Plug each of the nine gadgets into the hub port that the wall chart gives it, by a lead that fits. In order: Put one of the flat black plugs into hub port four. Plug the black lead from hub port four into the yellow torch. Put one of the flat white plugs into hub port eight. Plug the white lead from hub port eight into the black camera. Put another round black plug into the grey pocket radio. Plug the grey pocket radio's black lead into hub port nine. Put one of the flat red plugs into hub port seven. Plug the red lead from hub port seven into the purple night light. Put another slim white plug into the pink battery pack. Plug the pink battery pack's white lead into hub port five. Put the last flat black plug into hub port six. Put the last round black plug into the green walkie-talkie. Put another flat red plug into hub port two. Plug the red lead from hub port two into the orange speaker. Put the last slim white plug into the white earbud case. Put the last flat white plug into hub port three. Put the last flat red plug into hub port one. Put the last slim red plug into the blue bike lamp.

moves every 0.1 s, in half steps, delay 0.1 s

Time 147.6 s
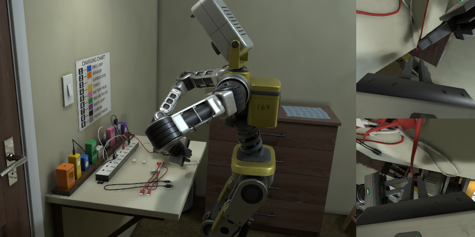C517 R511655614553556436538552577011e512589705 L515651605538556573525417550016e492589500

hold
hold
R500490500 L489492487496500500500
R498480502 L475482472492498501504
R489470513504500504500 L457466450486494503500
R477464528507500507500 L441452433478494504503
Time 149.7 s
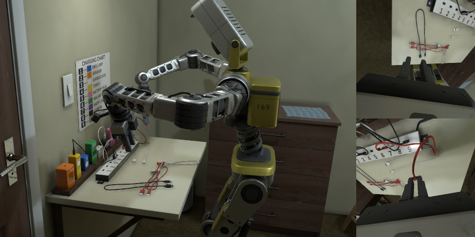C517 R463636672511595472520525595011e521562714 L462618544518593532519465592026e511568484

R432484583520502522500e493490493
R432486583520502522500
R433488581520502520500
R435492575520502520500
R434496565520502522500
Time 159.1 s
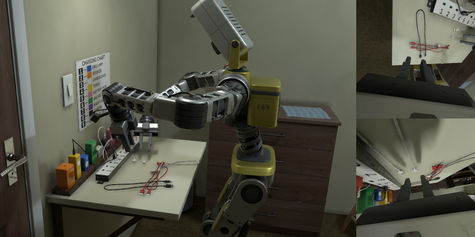C517 R466658632501567426600500501027e520592711 L462618544517593531519465592026e511568484

R500512496
hold
hold
R500500502500502500500
hold
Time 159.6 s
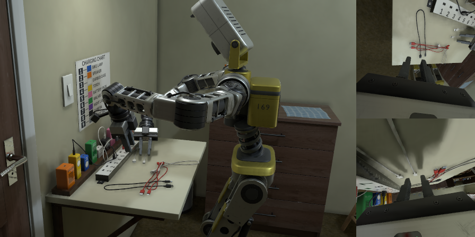C517 R466661631501567426600500501027e519594710 L462618544517593532519465592026e511568484

hold
hold
R500502496500500500497
R499504490
R496510482500500502497
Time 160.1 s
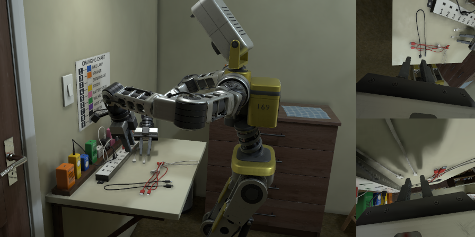C517 R466662631501567426600499500024e519594710 L462618544517593531519465592026e511568484

R496514478500500502496e487504485
R498518480
R499518486
R501514492
R500508496
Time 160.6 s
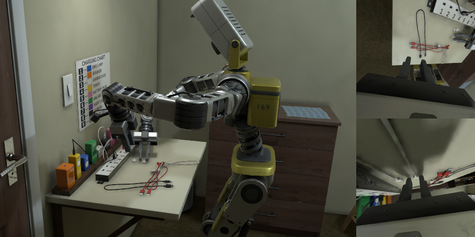C517 R466666626500567426600500501020e517596707 L462618544517593531519465592026e511568484

R500504498
R500502500
hold
R500500500500500500480
hold
hold
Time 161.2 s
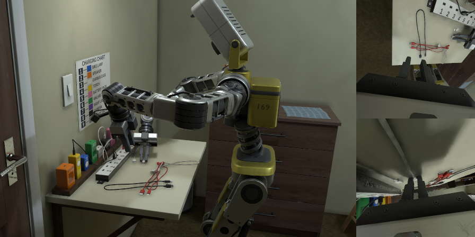C517 R466666626500567426600500500011e516597706 L462618544517593532519465592026e511568484

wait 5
R500492500
R500478500502500500500
R500450502506500499500
R500424502512500499500
R498396504522500498500e485398511
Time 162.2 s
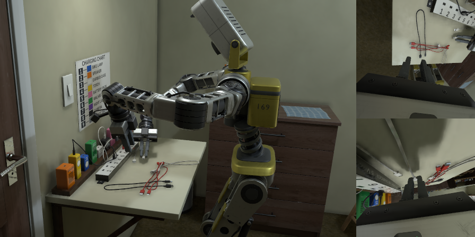C517 R466659626500569428600500500011e516593708 L462618544517593531519465592026e511568484

R499380506530502497500e480376500
R497370508534502497500e487370489
R499368508536502497500
R499368508536502497500
R499368506536502499500
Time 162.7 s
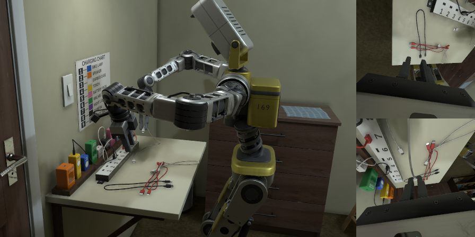C517 R465626628500587450600499498011e513563707 L462618544517593531519465592026e511568484

R497368506536502499500e504400453
R499366506536504497500e505404445
R499366506536504497500e506414439
R499368508536502499500e508422433
R505372508536502499500e511430429
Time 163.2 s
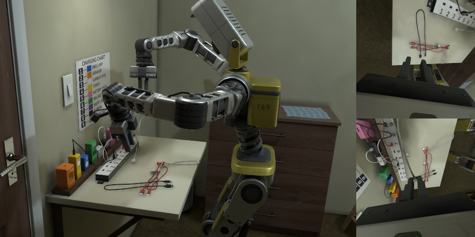C517 R465591630501598481600498494011e514537695 L462618544517593531519466592026e511568484

R515378511536502497500e517436430
R540390514536502497500e529440445
R566404520536502499500e543442464
R591416524536504499500e554444479
R601426527536504497500e559450486
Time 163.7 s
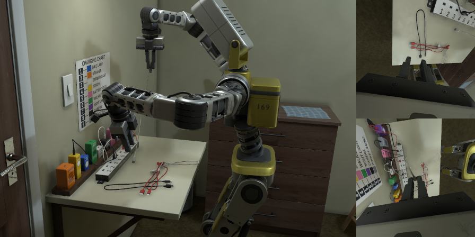C517 R475561634502599514600499492011e521520679 L462618544517593531519465592026e511568484

R591444529532502497500e559456490
R569470532528502497500e557462491
R526520538520502496500e528484503
R484566542510502497500e494510521
R452598547e469530533
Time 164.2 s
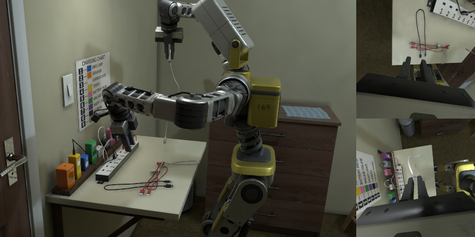C517 R491555643504593537599500489011e535510678 L462618544517593532519465592026e511568484

R446600545500498500500e465534531
R466566527
R489524509
hold
hold
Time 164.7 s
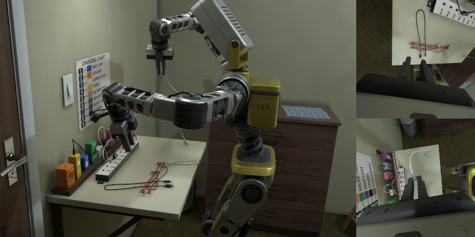C517 R483572650504593538599500490011e528516683 L462618544517593532519465592026e511568484

hold
hold
hold
hold
hold
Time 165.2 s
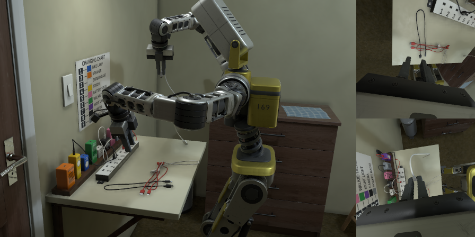C517 R483572650504593537600500490011e529516683 L462618544517593532519465592026e511568484

R469540515504488502500
R436580528507472505500
R417598534509458507500
R412590528511446509500
R412586524513440511500e467538509
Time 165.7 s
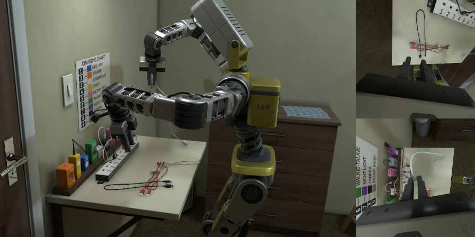C517 R470587655492591542599503513011e522522685 L462618544517593531519465592026e511568484

R410586525513438511500e469538509
R410586527513438511500e471544515
R410586525513438511500e468560527
R410586525513438511500e469574537
R410584525511438511500e474584543
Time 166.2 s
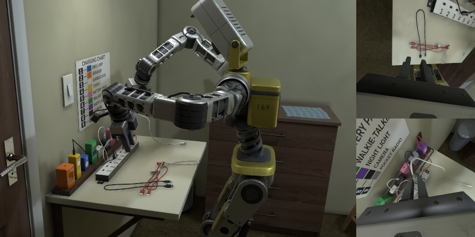C517 R446610662461584539577506564011e513534689 L462618544517593532519465592026e511568484

R416576524513438511500e484580542
R423566519513438511500e492578541
R435554516511442509500e497562532
R447544513511450509500e503556530
R465540507509464507500e502554524
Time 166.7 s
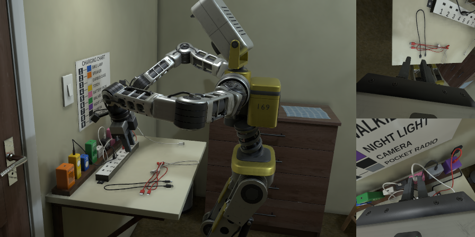C517 R426628667439576520533502595011e509554699 L462618544517593532519465592026e511568484

R478538504504480504500e499542512
R490530503500492502500e496524502
R496520500
R500510500
hold
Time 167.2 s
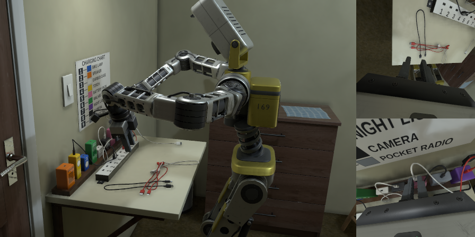C517 R422636668434574513520500598011e508563701 L462618544517593532519465592026e511568484

hold
hold
hold
hold
hold
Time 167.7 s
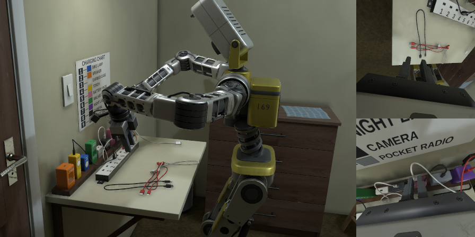C517 R422636668434574513520500598011e508563701 L462618544517593532519465592026e511568484

hold
hold
hold
hold
hold
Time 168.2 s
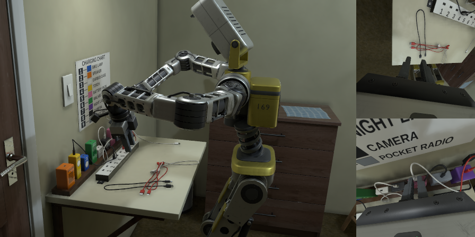C517 R422636668434574513520500598011e508563701 L462618544517593532519465592026e511568484

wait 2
R500502500502498500500
R500506500
R500510500502500500500
R502512500
R502514500
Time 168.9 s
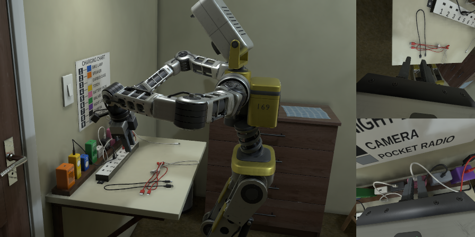C517 R422637668434574514519499598011e508564701 L462618544517593531519465592026e511568484

R502518500
R504522500
R506528499
R506530499
R506532499
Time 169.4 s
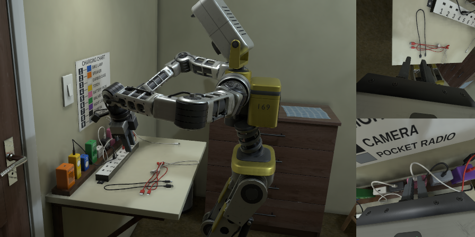C517 R422639668433572515520498598011e508565701 L462618544517593532519465592026e511568484

R506526499
R506524499
R502514500
R500502500
R500500500
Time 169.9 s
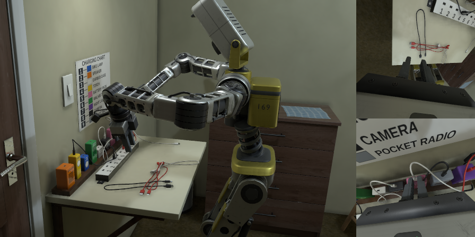C517 R422639668433572514520499598011e508566701 L462618544517593532519465592026e511568484

hold
hold
hold
hold
hold
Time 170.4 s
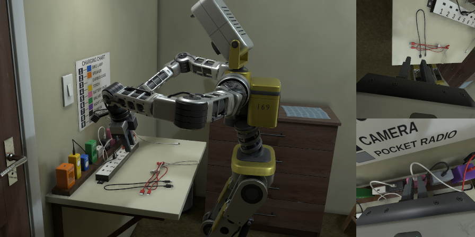C517 R422639668434574514519499598011e508566701 L462618544517593532519465592026e511568484

R500500500500500500510
hold
hold
hold
R504496500
R510490499e504488504
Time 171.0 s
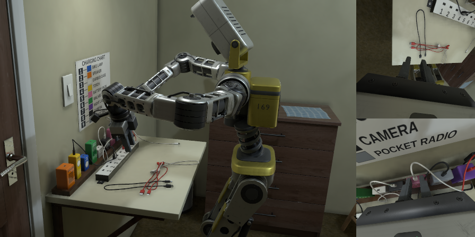C517 R422639668434574514519499598021e508566701 L462618544517593532519465592026e511568484

R520478496e509478507
R533466493e518472516
R549456491e527470526
R563452488500500498500e531462525
R572462493499498488503
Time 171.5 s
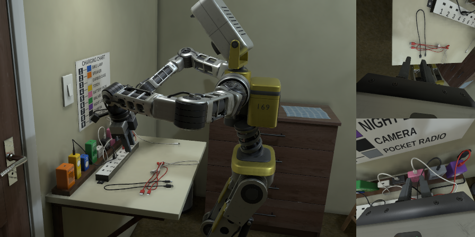C517 R431631666434574514519499598021e512560705 L462618544517593532519465592026e511568484

R575482503500496474500
R576506513498496460500
R576526521497494446500
R575536527496492438504
R575538529496492436500
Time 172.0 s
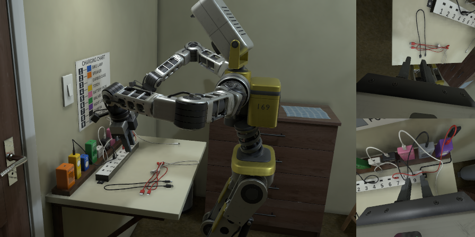C517 R451631669461591511514495599028e519553710 L462618544517593532519465592026e511568484

R577540527496492434500
R575540527496492434500e485520493
R575540527496492434500e479526488
R575540529496492436500e477534486
R575540529496492436503e474544484
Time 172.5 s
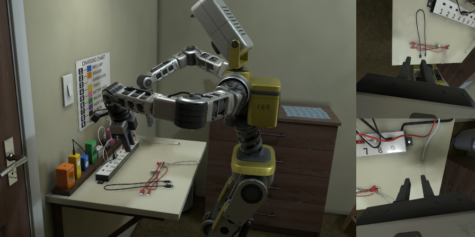C517 R471641676518598506503493600028e517558710 L462618544517593532519465592026e511568484

R575538527496492436500e472550481
R573540527496492438500e469552475
R569542526496492442500
R558546521498494454500
R546552514499496472500
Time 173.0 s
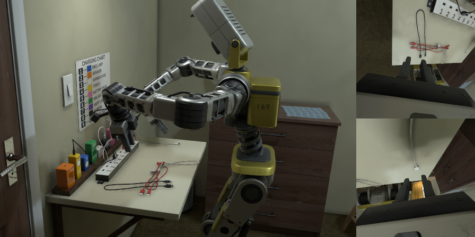C517 R490652683567574506493499600031e510571705 L462618544517593532519465592026e511567484

R529548507501498486500
R515536505
R506520501
R502508500
hold
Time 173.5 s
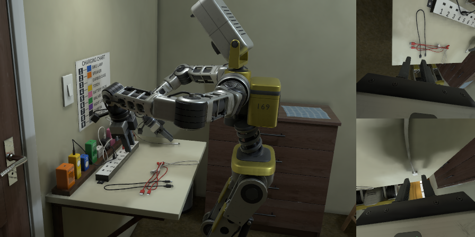C517 R496661685574567507491500600031e509580702 L462618544517593532519465592026e511568484

hold
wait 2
R506504501500500500496
R514510503500502500493
R522518502500504500500
R524524502e513518515
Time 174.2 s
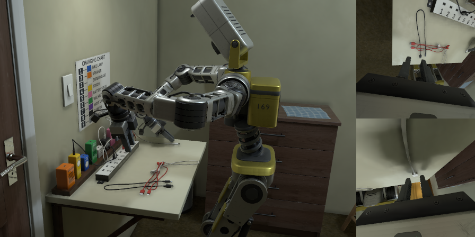C517 R498663685574567506493500600024e509581703 L462618544517593532519465592026e511568484

R516522502e515516513
R508514501
hold
hold
hold
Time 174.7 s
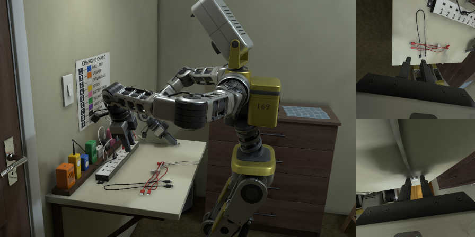C517 R501666685574567505493500600024e512584705 L462618544517593532519465592026e511567484

R500502500500500500476
hold
hold
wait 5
R500492500
R498480498500502502500
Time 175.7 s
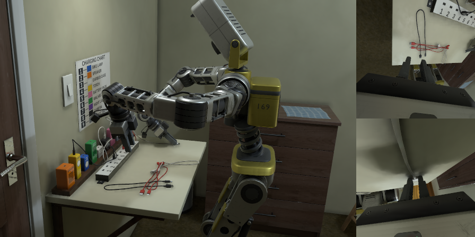C517 R501666685574567505493500600015e512584705 L462618544517593532519465592026e511567484

R489462487499502510500
R475448474500502518500
R456442456503504532500
R442444443504506542500
R436444436502506546500e502440500
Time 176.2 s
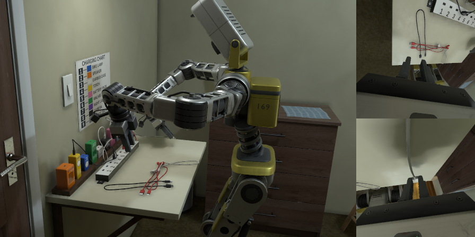C517 R494655678561579504496497600015e513576708 L462618544517593532519465592026e511567484

R433446432503506548500
R429456430503506550500
R427468429503506550500
R425482425503506550500
R422494421503506550500e472478458
